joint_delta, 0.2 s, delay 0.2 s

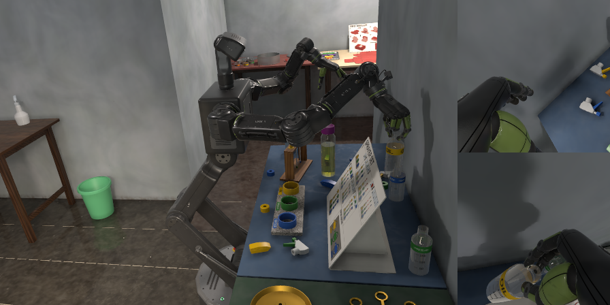R joints 94 29 -65 70 45 -104 67, 637 -261 1122, 2 0 -100, 76 -65 2, 18, tips 14 31 124, 25 63 125, 5 63 125, -10 42 56, -22 42 51. L joints 68 59 -25 117 73 -100 30, 454 289 1143, 11 -3 -99, -97 20 -11, 96, tips 15 12 123, 21 -106 124, 4 -106 125, -13 -107 122, -28 -104 102. Torso joints 405. Base. Camera 392 -1496 1642, -23 88 -41, 97 20 -11

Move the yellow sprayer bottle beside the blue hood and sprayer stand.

R549545557561602519300485t504526489i497485494m500488495r500501499l500500500 L502499500499500499500500 T499 B500500500
